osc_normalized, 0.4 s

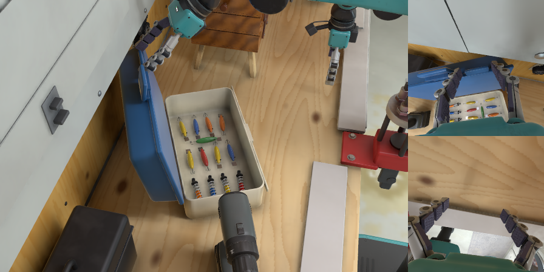R 485 -179 62, 0 0 -100, 0 -100 0, 116. L 921 153 302, 66 30 -68, 42 -91 0, 72. Camera 577 949 1004, 17 -64 -75, -97 -24 -2

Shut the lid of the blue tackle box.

[0.000, 0.000, 0.000, 0.000, 0.000, 0.000, -1.00, 0.001, -0.002, 0.001, 0.000, -0.012, 0.000, 0.43]
